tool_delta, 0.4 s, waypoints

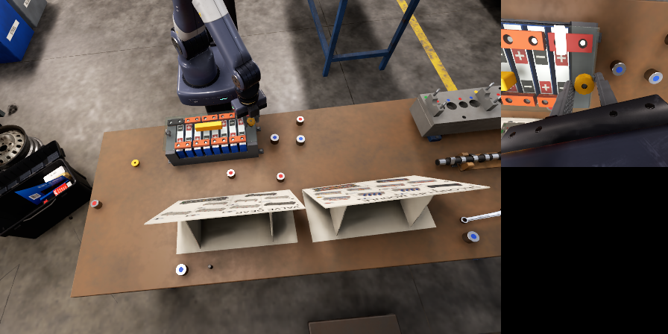R -49 769 568, 0 100 0, 91 0 42, 36. Base. Camera 1756, -6 90 44, 100 7 0

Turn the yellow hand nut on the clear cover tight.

R500499500500500534464
